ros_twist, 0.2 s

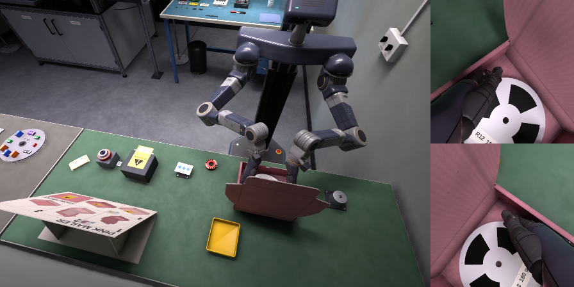R 606 -44 927, 29 73 -62, 31 -68 -66, 27, tips 55 104 75, 26 141 100, 5 151 104, -17 140 103, -40 123 85. L 606 -10 927, 28 -73 -62, -31 -68 66, 28, tips 55 -104 74, 26 -143 97, 5 -150 105, -17 -140 103, -40 -123 85. Base. Camera 991 -177 1699, -58 -11 -81, -21 98 1

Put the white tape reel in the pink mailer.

right_twist: {linear: {x: 0.001, y: -0.012, z: 0.001}, angular: {x: 0.00, y: 0.00, z: 0.00}}
right_gripper: {position: 0.028}
right_thumb: {thumb_x: 0.000, thumb_y: 0.000, thumb_z: 0.000}
right_index: {index_x: 0.000, index_y: 0.000, index_z: 0.000}
right_middle: {middle_x: -0.004, middle_y: 0.008, middle_z: -0.008}
right_ring: {ring_x: 0.002, ring_y: 0.006, ring_z: -0.003}
right_little: {little_x: 0.000, little_y: 0.000, little_z: 0.000}
left_twist: {linear: {x: 0.000, y: 0.012, z: -0.002}, angular: {x: 0.00, y: 0.00, z: 0.00}}
left_gripper: {position: 0.029}
left_thumb: {thumb_x: 0.000, thumb_y: 0.000, thumb_z: 0.000}
left_index: {index_x: 0.000, index_y: 0.000, index_z: 0.000}
left_middle: {middle_x: 0.002, middle_y: -0.013, middle_z: -0.015}
left_ring: {ring_x: 0.000, ring_y: 0.006, ring_z: 0.006}
left_little: {little_x: 0.000, little_y: 0.000, little_z: 0.000}
cmd_vel: {linear: {x: 0.000, y: 0.000}, angular: {z: 0.00}}
